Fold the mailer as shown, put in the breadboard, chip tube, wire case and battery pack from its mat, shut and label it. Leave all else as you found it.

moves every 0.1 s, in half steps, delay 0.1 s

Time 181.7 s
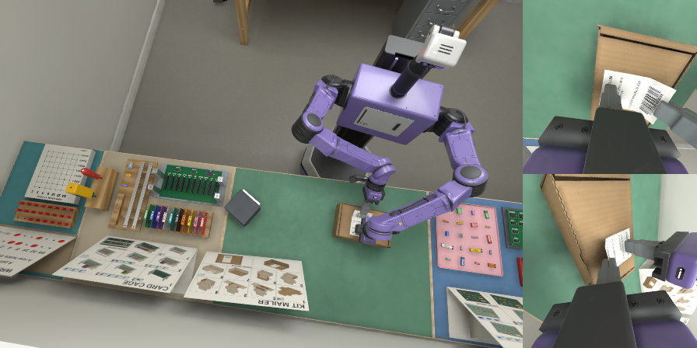C573 R600784293485574435484433428000e535716360 L596790273500600500523500597000e669720310

R501496502
R501488508500500500500
R502480516500500500512
R493470534
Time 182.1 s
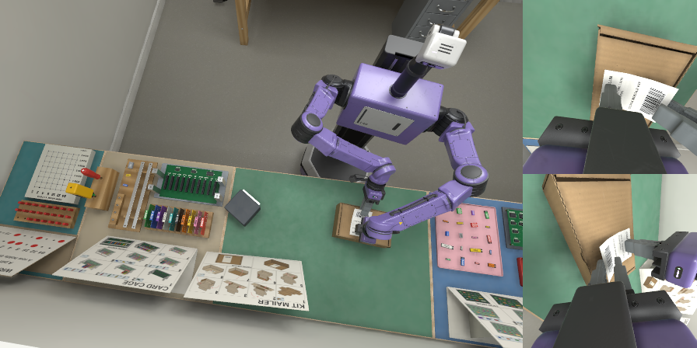C573 R600784293485575435483433427018e534717360 L596790273500600499523501597000e669720310

R480466545 L500506500
R447472542e444486546 L501490502
R415482531e421502558 L503476508
R391492522e406518570 L511470541
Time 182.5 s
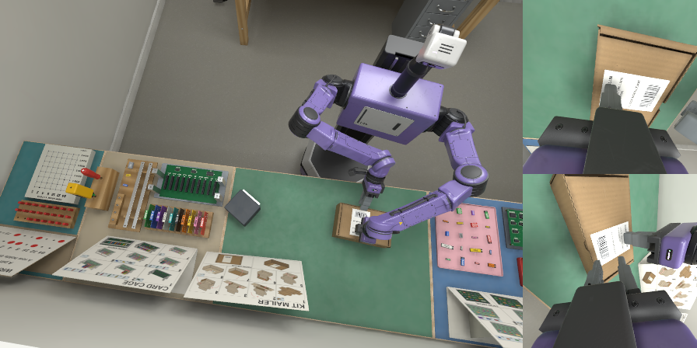C573 R597779300486574435483433427030e530713364 L596790273500600500523500597000e669720310

R381494518e401524580 L515474571
R379496518e409532584 L515492565500498500500
R378498516e414536591 L509510537
R378500514e423540594 L503528509
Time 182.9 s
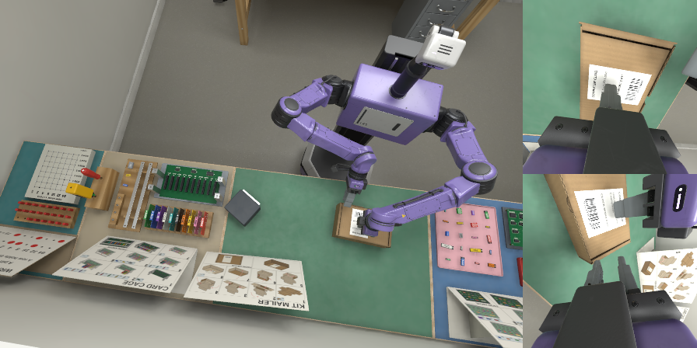C573 R579777303486574435483433427030e515716377 L598787281500600500523500597000e674715312

R381502513e431540597 L500536500
R398500511e449538582 L499528498
R423498511 L500510500
R454498508 L501490502
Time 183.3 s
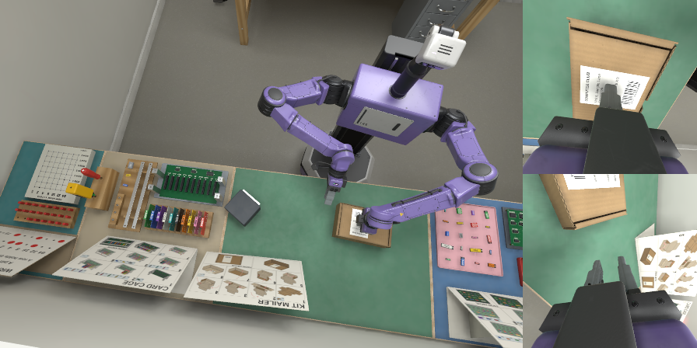C573 R560777305486575435483433427030e503723392 L598791282500600500522500598000e674716311

L503476509
L511470541e522476509
L517474570e534470511
L515494565
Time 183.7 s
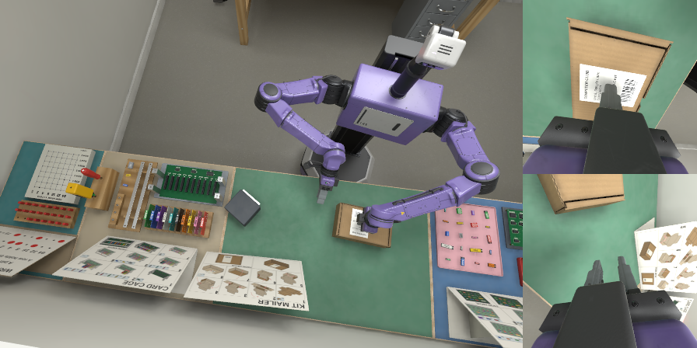C573 R554777306486575435483434427030e500725397 L598788284500600500522500598000e675714312

R500500500 L508512535
L502528510
L500534500
L500526500
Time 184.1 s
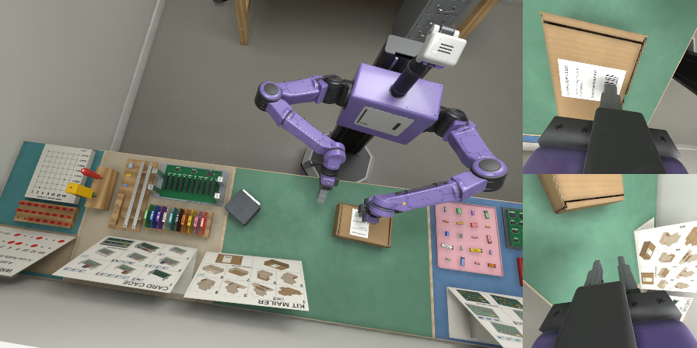C573 R554777306485575435483433427030e500725397 L600789292500600500522500598000e678712313

L502510499
L503482501
L504454499502500499540
L512418493e518470515
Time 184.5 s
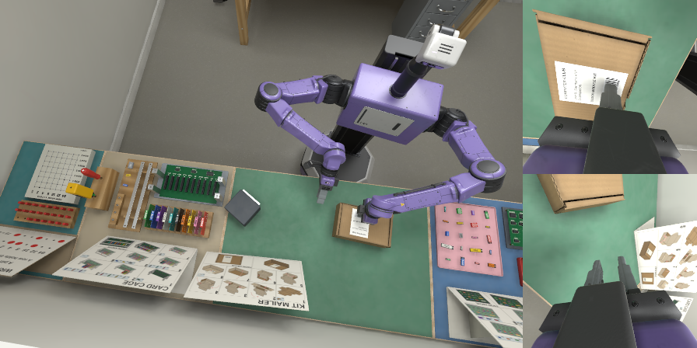C573 R554777306485575435483433427030e500725397 L600791291500600500522500598000e678713312

L521392488e526464520
L529376485e532460523
L530374483e528460526
L528394483
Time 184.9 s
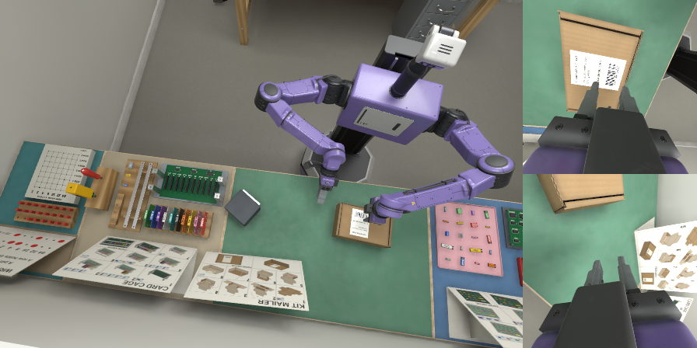C573 R554777306486575435483433427030e500725397 L603776290500600500522500598040e682707315

L521418488
L512450493
hold
hold
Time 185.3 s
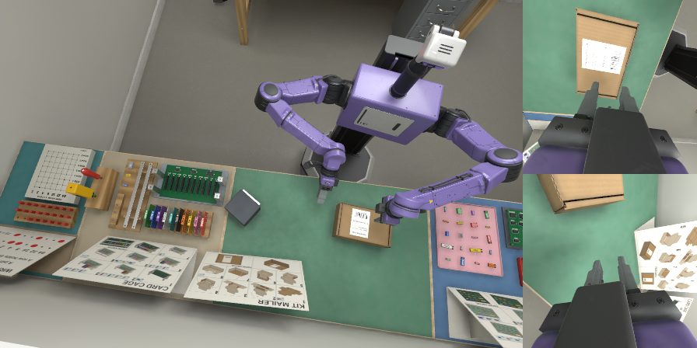C573 R554777306485575435483433427030e500725397 L607761288500600500522500598040e685702318

hold
hold
hold
hold
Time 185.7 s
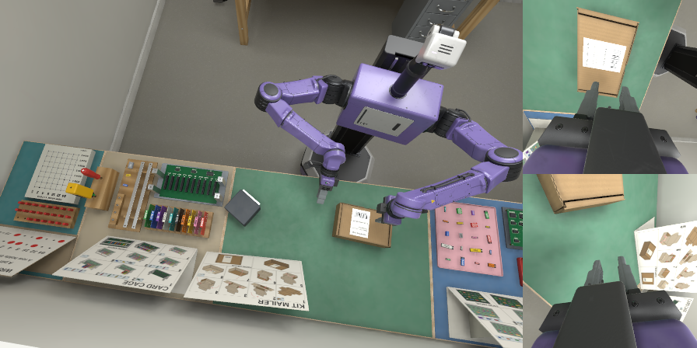C573 R554777306485575435483433427030e500725397 L607760287500600500522499598040e684702319

hold
hold
hold
hold
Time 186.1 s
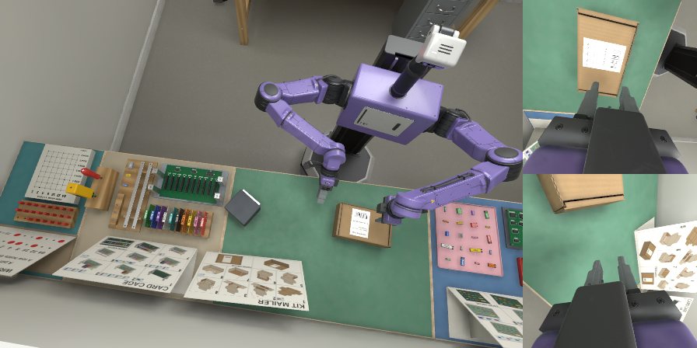C573 R554777306485575435483433427030e500725397 L607760287500600500522500598040e684702319

hold
hold
hold
hold
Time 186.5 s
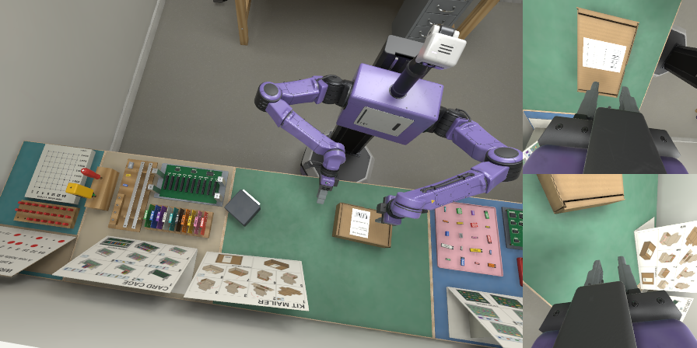C573 R554777306485575435483433427030e500725397 L607760287500600500522500598040e684702319

done
